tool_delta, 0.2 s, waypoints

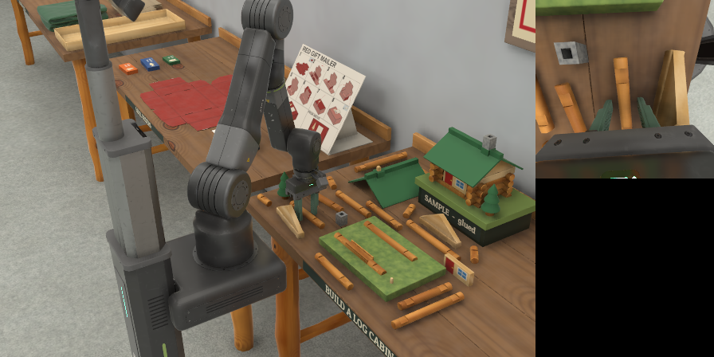R 66 1021 1556, 0 100 0, -84 0 -55, 42. Base. Camera 1036, -2 50 87, 100 4 0

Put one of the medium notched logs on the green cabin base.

R500500500500500500460 B500500500
